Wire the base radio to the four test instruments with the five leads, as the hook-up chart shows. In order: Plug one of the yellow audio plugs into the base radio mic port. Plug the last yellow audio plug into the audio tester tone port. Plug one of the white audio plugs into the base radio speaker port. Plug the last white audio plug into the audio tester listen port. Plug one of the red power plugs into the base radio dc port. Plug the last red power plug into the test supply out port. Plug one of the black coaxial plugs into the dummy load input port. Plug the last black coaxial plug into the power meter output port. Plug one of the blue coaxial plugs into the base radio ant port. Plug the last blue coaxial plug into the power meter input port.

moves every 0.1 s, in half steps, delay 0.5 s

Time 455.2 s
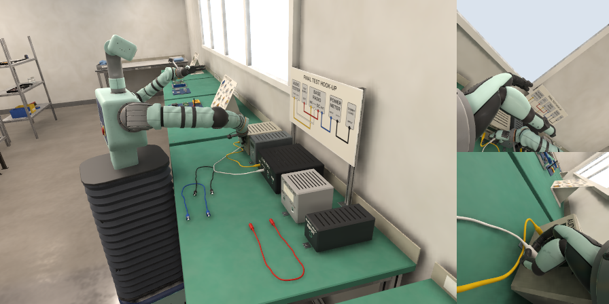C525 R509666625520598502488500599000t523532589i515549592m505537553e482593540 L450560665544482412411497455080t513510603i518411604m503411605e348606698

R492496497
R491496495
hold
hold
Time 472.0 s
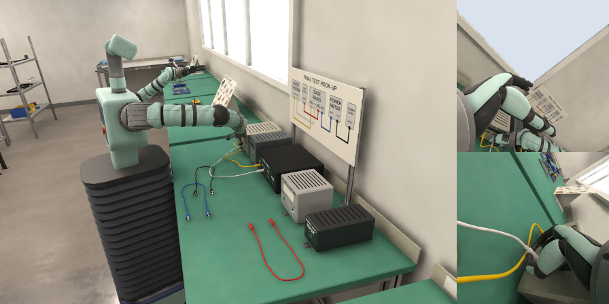C525 R506666623519598503482500598002t516528591i515547592m505537553e482590538 L450560665544482412411497455080t513510603i518411604m503411605e348606698

hold
R497496497
R490496496
R488498496
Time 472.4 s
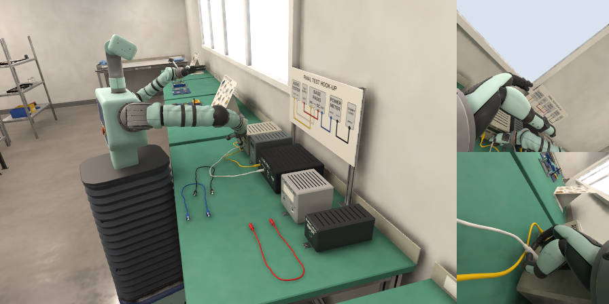C525 R506666624519598504482500598001t517528590i517547592m505537553e482591538 L451560665544482412411497455080t513510603i518411604m503411605e348606698

R490498496t501507497i500492496
Rt501504498i499495497
R497494497
Rt501505498
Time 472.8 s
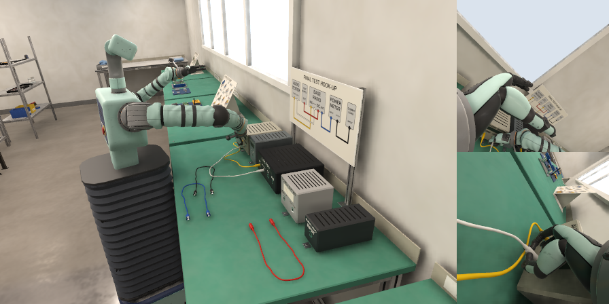C525 R506666623519598504482500598001t515529590i517547592m505537553e483590537 L451560665544482412411497455080t513510603i518411604m503411605e348606698

hold
hold
hold
R496498501
